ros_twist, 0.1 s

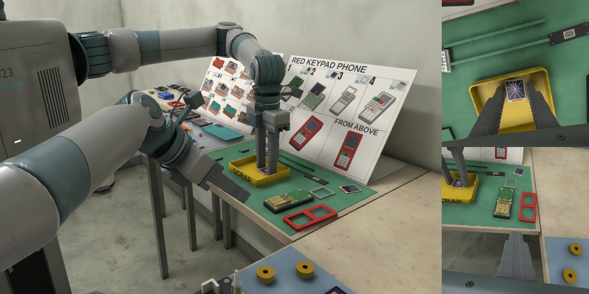R 557 38 88, 46 54 -71, 76 -65 0, 0. L 538 314 17, 0 0 -100, 76 -65 0, 40. Base. Camera 739 -508 422, -35 86 -38, 93 36 -4

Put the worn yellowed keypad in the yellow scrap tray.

right_twist: {linear: {x: 0.000, y: 0.000, z: 0.000}, angular: {x: 0.00, y: 0.00, z: 0.00}}
right_gripper: {position: 0.000}
left_twist: {linear: {x: 0.000, y: 0.000, z: 0.049}, angular: {x: 0.00, y: 0.00, z: 0.00}}
left_gripper: {position: 0.040}
cmd_vel: {linear: {x: 0.000, y: 0.000}, angular: {z: 0.00}}
